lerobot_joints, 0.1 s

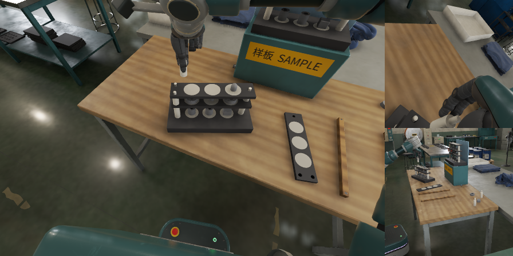R joints 117 18 -97 105 80 -75 77, 504 102 227, -1 -1 -100, 97 24 -1, 12, tips 15 32 124, 24 59 125, 6 59 125, -10 43 56, -22 42 50. Torso joints 615. Base. Camera 123 11 504, 54 9 -84, 17 -99 0
{"j1.pos": 117.2, "j2.pos": 17.6, "j3.pos": -97.4, "j4.pos": 104.7, "j5.pos": 79.6, "j6.pos": -75.1, "j7.pos": 76.8, "grip.pos": 12, "thumb_x.pos": 15.0, "thumb_y.pos": 32.4, "thumb_z.pos": 124.3, "index_x.pos": 23.8, "index_y.pos": 59.4, "index_z.pos": 125.0, "middle_x.pos": 5.8, "middle_y.pos": 59.3, "middle_z.pos": 125.2, "ring_x.pos": -9.9, "ring_y.pos": 42.9, "ring_z.pos": 55.7, "little_x.pos": -21.8, "little_y.pos": 41.8, "little_z.pos": 50.5, "t1.pos": 615.1, "forward.pos": 0.0, "left.pos": 0.0, "turn_left.pos": 0.0}

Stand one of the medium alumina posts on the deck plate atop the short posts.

{"j1.pos": 116.2, "j2.pos": 13.3, "j3.pos": -97.7, "j4.pos": 101.2, "j5.pos": 78.5, "j6.pos": -74.5, "j7.pos": 78.0, "grip.pos": 0, "thumb_x.pos": 16.1, "thumb_y.pos": 46.1, "thumb_z.pos": 120.2, "index_x.pos": 22.7, "index_y.pos": 53.6, "index_z.pos": 123.0, "middle_x.pos": 5.5, "middle_y.pos": 50.7, "middle_z.pos": 121.4, "ring_x.pos": -10.1, "ring_y.pos": 43.1, "ring_z.pos": 55.6, "little_x.pos": -21.4, "little_y.pos": 41.8, "little_z.pos": 50.4, "t1.pos": 615.3, "forward.pos": -0.1, "left.pos": 0.2, "turn_left.pos": 0.0}
